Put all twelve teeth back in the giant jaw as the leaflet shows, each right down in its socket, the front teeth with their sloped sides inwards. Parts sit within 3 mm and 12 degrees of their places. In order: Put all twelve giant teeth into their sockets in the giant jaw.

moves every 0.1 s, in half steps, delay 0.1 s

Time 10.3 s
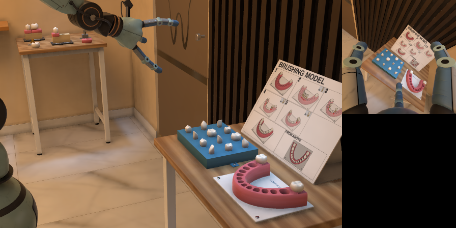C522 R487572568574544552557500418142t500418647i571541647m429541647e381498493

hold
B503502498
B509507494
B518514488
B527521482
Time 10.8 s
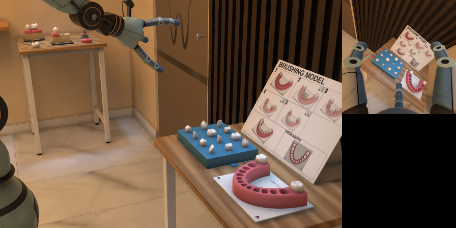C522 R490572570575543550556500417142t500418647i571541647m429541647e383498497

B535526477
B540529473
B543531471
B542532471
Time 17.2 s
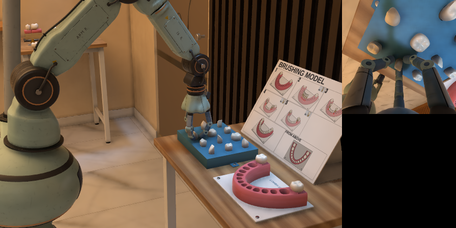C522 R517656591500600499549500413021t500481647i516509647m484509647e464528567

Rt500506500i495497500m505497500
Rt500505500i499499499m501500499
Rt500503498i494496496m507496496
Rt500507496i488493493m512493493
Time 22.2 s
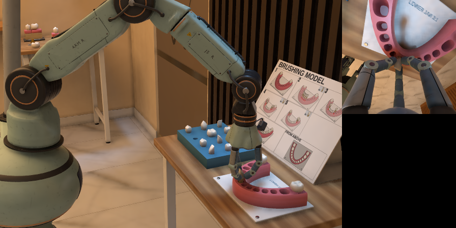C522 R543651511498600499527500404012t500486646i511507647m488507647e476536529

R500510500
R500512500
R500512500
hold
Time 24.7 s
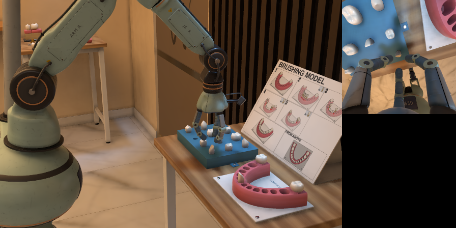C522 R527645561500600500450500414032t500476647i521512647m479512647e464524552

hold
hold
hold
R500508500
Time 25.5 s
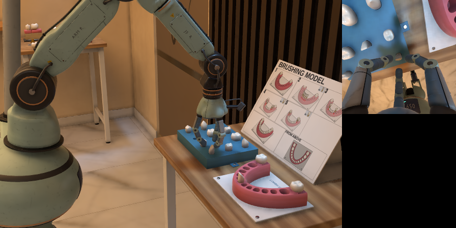C522 R527650561500600500448500414032t500476647i521512647m479512647e465525552

R500528500
R500520500
R500512500
R502504500
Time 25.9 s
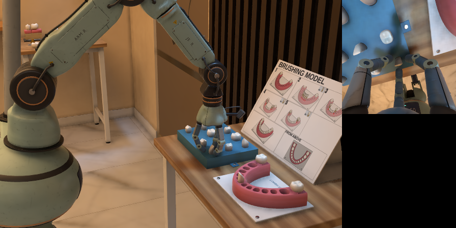C522 R527655561500600500448500414032t500476647i521512647m479512647e468529553

hold
hold
R500502500t500505500i495497500m504497500
hold
Rt500505500i495497500m504497500
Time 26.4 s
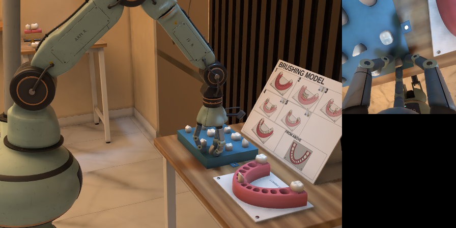C522 R527656562500600500448500414028t500479647i519511647m481511647e469529553

Rt500505500i495497500m505498500
Rt500505500i495497500m505498500
Rt500505500i495497500m505498500
Rt500505500i495497500m505497500
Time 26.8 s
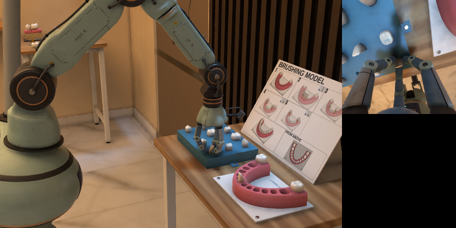C522 R527656562500600500448500414015t500485647i513508647m486508647e469529553

Rt500502499i496498498m504498498
Rt500506496i491495494m509495494
R500502500t500510494i486492491m513492491
Rt500511494i486492491m513492492
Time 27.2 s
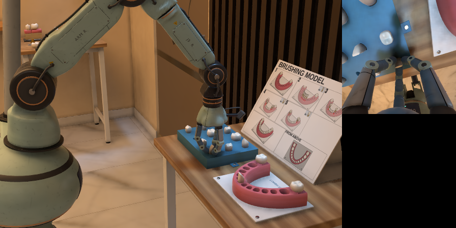C522 R527656562500600500448500414013t500486646i512507647m487508646e469529553

Rt500510495
R500498500i487493492
R500486500m512492493
R500472500i487494493
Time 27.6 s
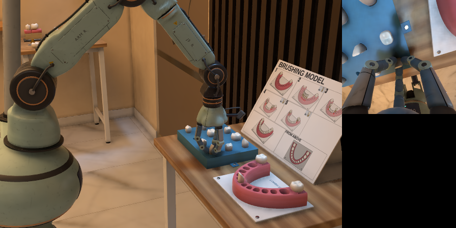C522 R527656562500600500448500414012t500486646i512506646m488508646e469529553

R500464500500494500500
R498464500500488500500
R500466498500478500500
R500472496500468500500
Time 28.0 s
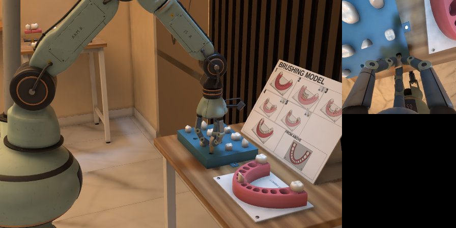C522 R527648562500600500454500411012t500486646i512506646m488508646e465525552

R503474492500464500500
R505476489500462500500
R506478485500462500500
R506482483500464500500
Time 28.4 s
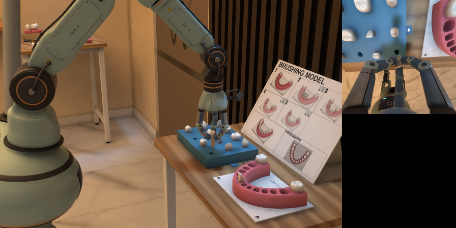C522 R528642559501600500484500401012t500486646i512506646m488508646e462522551

R506484481500464500500
R507488477500464502500
R507490475500464500500
R509494475500462500500m511491493
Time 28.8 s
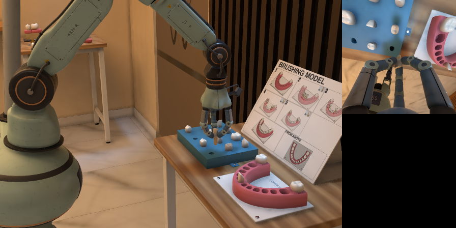C522 R530639554500600500512500401012t500486646i512506646m488508646e462521548

R509494475498464500500
R509496475498464500500
R509498475500462500500
R509500473500462500500
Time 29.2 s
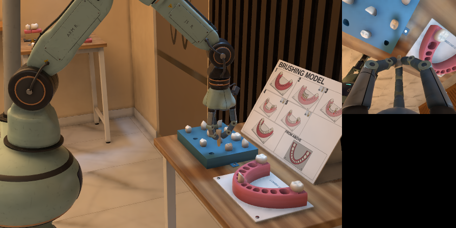C522 R532638548500600500540500408012t500486646i512506646m488507646e462522546

R509500473500464500500
R509500475500464500500
R507500475500464500500
R507500475498462500500
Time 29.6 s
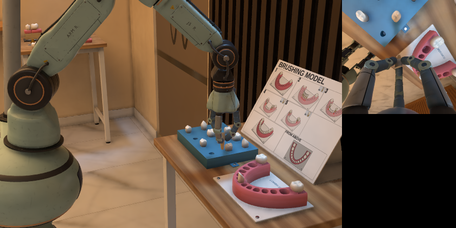C522 R534638543500600500564500423012t500486646i512506646m488507646e464523544

R509500473498462500500
R509500475500464500500
R509500475500464500500
R509500473500464500500
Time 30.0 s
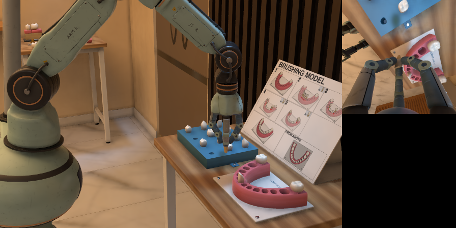C522 R535638537500600500583500444012t500486646i512506646m488507646e465524541

R509500473500462500500
R509500475500462500500
R507500475500462500500
R507500475500464500500
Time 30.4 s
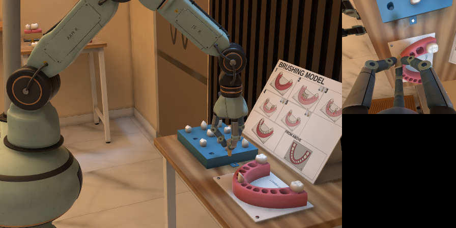C522 R537638531500600501595500470012t500486646i512506646m488507646e466525539

R509502473498464500500
R509502473498464500500
R509502475500464500500
R509502475500462498500
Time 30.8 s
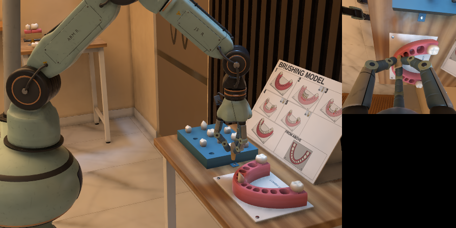C522 R539638526500600500600500494012t500486646i512506646m488507646e467526537

R509504473500462498500
R509504475500464500500
R509506477498464500500
R507510477498464500500
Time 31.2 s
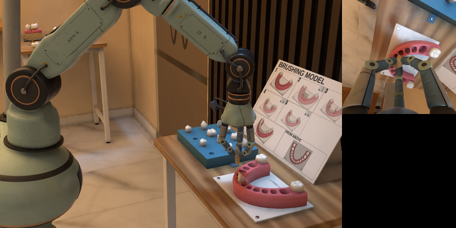C522 R541639520501600501597499523012t500486646i512506646m488507646e469528534

R504514482500466500500
R503518488500472500500
R503522494500484500500
R502524498
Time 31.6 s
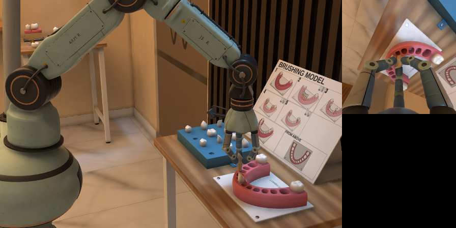C522 R542643517500600501589499545012t500486646i512506646m488507646e472531532

R500516500
R500508500
hold
hold
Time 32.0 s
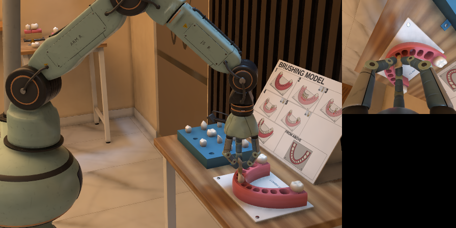C522 R542646517500600501589499545012t500486646i512506646m488507646e473532532

Rt500511494i487495493m510490493
hold
hold
hold
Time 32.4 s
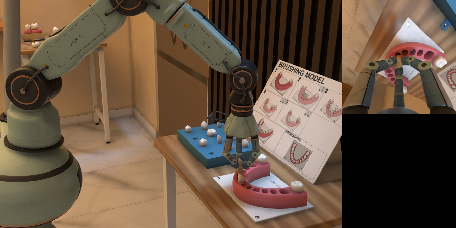C522 R542646517501600501589499545012t500487646i511507646m487507646e473532532

R498502500498498500500
R498506498496498502500
R498508498496500502500t500510495i488493494m512491493
R500508498
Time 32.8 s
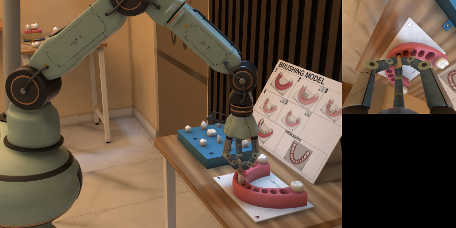C522 R542647516500600498589501546012t500487646i511507646m487507646e473532532

R500508500
R500510500
R500512500
R500510500
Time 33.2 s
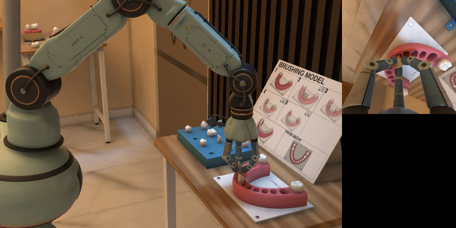C522 R542649516500600498589501546012t500486646i511507646m487507646e474533532

R498510502
R498510502
R500510500
R500510500
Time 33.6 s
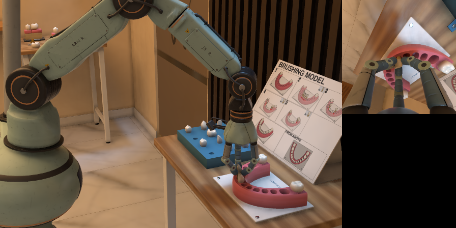C522 R542651517500600498589501546012t500486646i511507646m487507646e475534532

R500510500
R500510500
R500510500
R500508500
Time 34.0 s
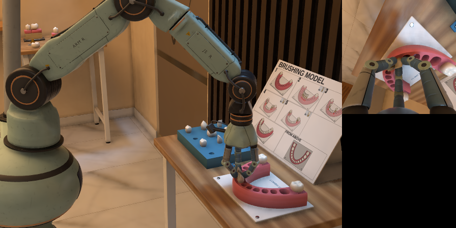C522 R542653516500600498589501546012t500486646i511507646m487507646e475535532

Ri489493493m513492493
hold
hold
Rt500505498i494496497m506496497
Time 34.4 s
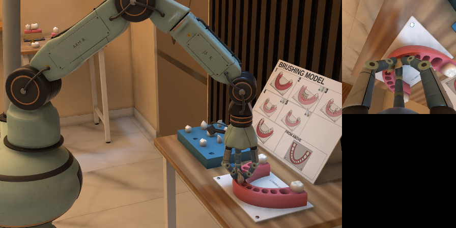C522 R542654516500600498589501546012t500486646i512507646m487507646e476536532

R500496500t500499500i499500500m500499500
R500486500t500498500i502501500m498501500
R500474502t500496500i503502500m496502500
R499454508500506500500t500492500i508505500m493504500
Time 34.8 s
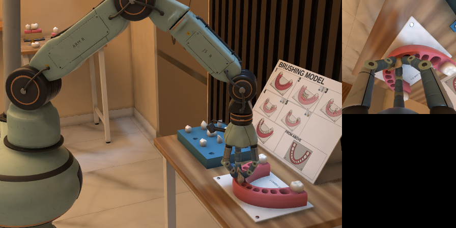C522 R542652517500600498589501546016t500484646i513507647m486508646e475535532

R497438522500514500500t500492500i508505500
R493448554500522500500t500495500i506503500
R492468584502530500500
R492486596502532500500
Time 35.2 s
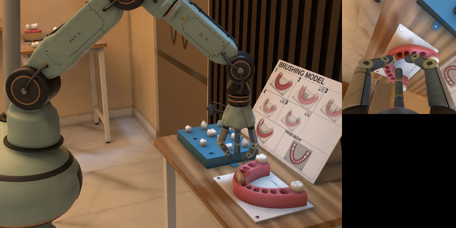C522 R541640528500600499595500530032t500476646i521512647m479512647e469528537

R494496598502532500500
R492500600502532500500
R492500598502532500500
R492500602502534500500
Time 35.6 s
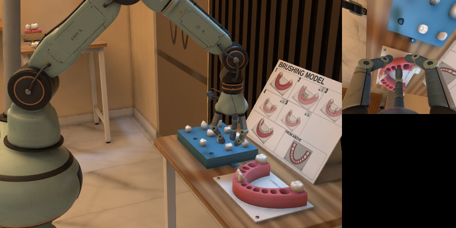C522 R539640547500600499600500509032t500476646i521512647m479512647e468527544

R492500600502532500500
R492502600502532500500
R490504598502532500500
R492516586502530498500
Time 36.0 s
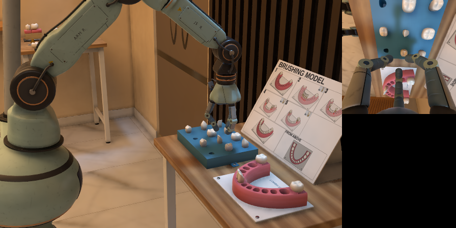C522 R537640572499600500598500481032t500476646i521512647m479512647e467528556

R494524568502524498500
R497524540502516500500
R498522516500508500500
R500514502500504500500
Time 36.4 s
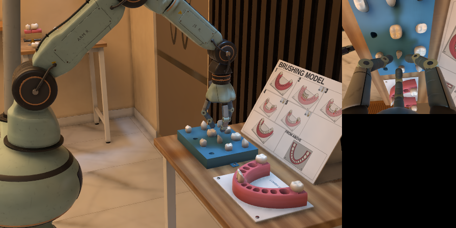C522 R536645582500600500595500469032t500476646i521512647m479512647e469531561

R500506500
hold
hold
hold
R500508500
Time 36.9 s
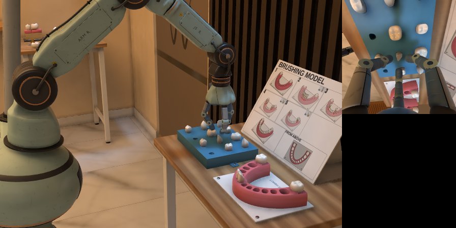C522 R536646582500600500595500468032t500476646i521512647m479512647e469532561

R502516500
R502524500
R500530498
R500530498
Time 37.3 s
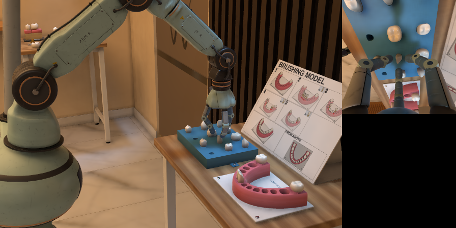C522 R536651582500600500595500468032t500476646i521512647m479512647e471534562

R500528500
R500520500
R500512500
R500506500
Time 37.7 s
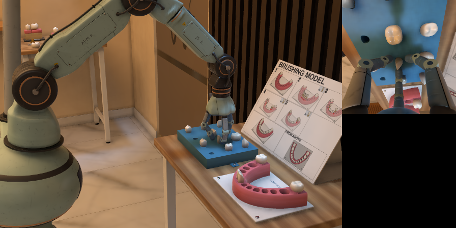C522 R536656581500600500595500468032t500476646i521512647m479512647e473536562

hold
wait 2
Rt500504500i496498500m504498500
R500502500
Rt500504500i495498500m504498500
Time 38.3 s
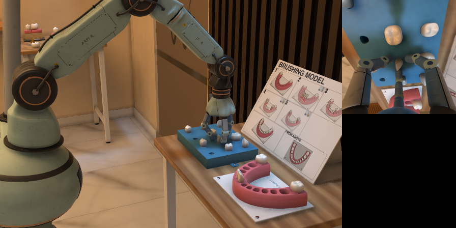C522 R536656582500600500595500468031t500477646i521511647m480512647e473537562

Rt500504500i495498500m505498500
Rt500504500i495498500m504498500
Rt500504500i496497500m504497500
Rt500504501i496497500m504497500
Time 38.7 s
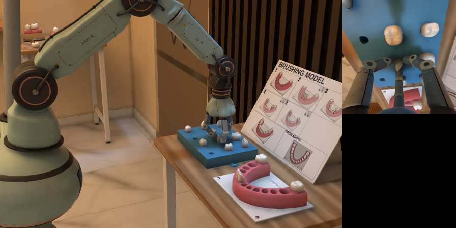C522 R536656582500600500595500468019t500483646i515509647m485509647e473537562

Rt500504501i495497500m505497500
Rt500501499i497498498m503498498
Rt500505496i492495495m508496495
Rt500509494i487493492m513493492
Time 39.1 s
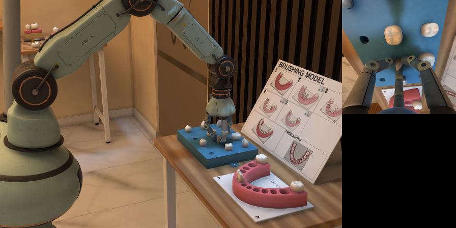C522 R536656582500600500595500468014t500484647i512507647m487507647e473537562

Rt500511494i487493492m513493492
R500498500
R500486500t500510496
R500472500
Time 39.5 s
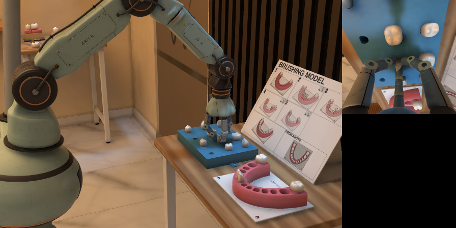C522 R536656582500600500595500468012t500486646i511507646m488507646e472536562

R500454498i488492493
R499440492500498500500
R502436464500494500500
R506440434500492500500
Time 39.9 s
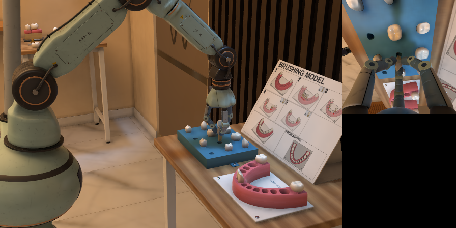C522 R536647581500600500595500468012t500486646i511507646m488507646e469532561

R511462413500492500500
R512486401500492500500
R513498397500492502500
R511498395500492500500
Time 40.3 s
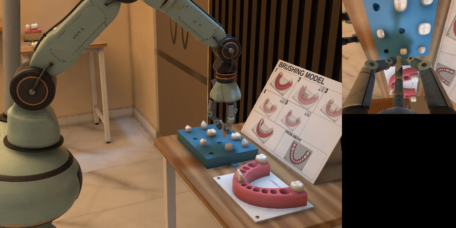C522 R538638563500600501597500474011t500486646i511507646m488507646e466526552

R511500395498490500500
R511500395498490500500
R511502395498492500500
R511502393498492500500
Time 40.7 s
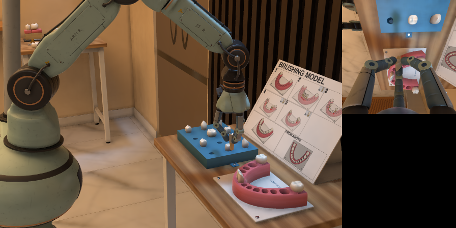C522 R541638537500600501598500482011t500486646i511507646m488507646e468527540

R511502397500492500500
R510504399500492500500
R511516411498492500500
R509530429498494500500
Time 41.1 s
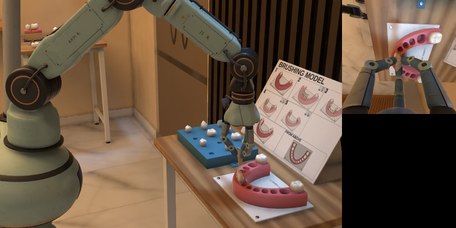C522 R543639514500600501599500488011t500486646i511507646m488507646e471531529

R505532460498496500500
R501526488
R500516500
R500506502
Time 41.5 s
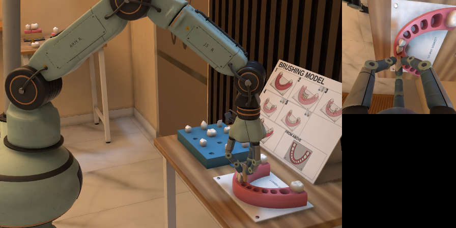C522 R544645507500600500600500491011t500486646i511507646m488507646e474535527

Rt500510494i489492493m511493493
R500502500
hold
hold
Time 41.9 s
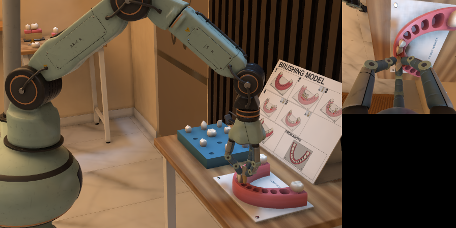C522 R544646507500600500600500491011t500485645i511507646m488506646e474535527

hold
R500500502502500500500
R500502502504500502500
R500506502504500502500
R500510502504500502500
